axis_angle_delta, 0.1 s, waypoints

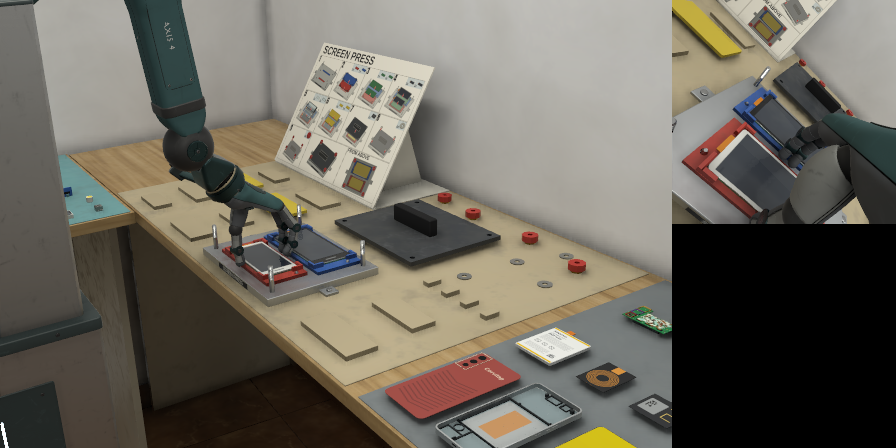R 68 -463 34, -1 -1 -100, 0 -100 1, 65, tips 15 6 125, 21 87 126, 4 86 125. Base. Camera -1071 80 568, 80 -48 -36, -53 -85 -3

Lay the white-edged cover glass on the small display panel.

position: 0.0 0.0 0.0; rotation: -0.62 -0.61 0.49 0.8; gripper: 7.2; thumb: 0.0 -0.3 0.0; index: 0.0 0.3 0.0; middle: 0.0 0.4 0.0
base: 0.0 0.0 0.0
